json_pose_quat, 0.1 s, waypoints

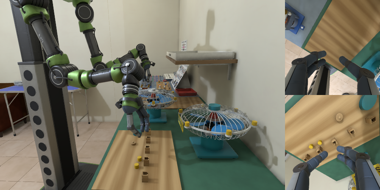R 604 -335 108, 28 2 -96, 29 95 11, 22, tips 0 -20 145, 12 19 147, -12 19 147. L 466 360 183, 0 0 -100, 65 -76 0, 32, tips 0 25 145, 12 -24 146, -12 -24 146. Base. Camera 764 -911 407, -24 94 -25, 97 24 -3
{"right": {"position": [0.604, -0.335, 0.108], "rotation": [0.137, 0.152, 0.978, 0.033], "gripper": 0.022, "thumb": [0.000, -0.020, 0.145], "index": [0.012, 0.019, 0.147], "middle": [-0.012, 0.019, 0.147]}, "left": {"position": [0.466, 0.360, 0.183], "rotation": [0.000, 0.938, 0.348, 0.000], "gripper": 0.032, "thumb": [0.000, 0.025, 0.145], "index": [0.012, -0.024, 0.146], "middle": [-0.012, -0.024, 0.146]}, "base": [0.000, 0.000, 0.000]}

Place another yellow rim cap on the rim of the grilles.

{"right": {"position": [0.609, -0.375, 0.073], "rotation": [0.147, 0.213, 0.965, 0.044], "index": [0.012, 0.019, 0.146], "middle": [-0.012, 0.019, 0.146]}, "left": {"thumb": [0.000, 0.026, 0.144]}}
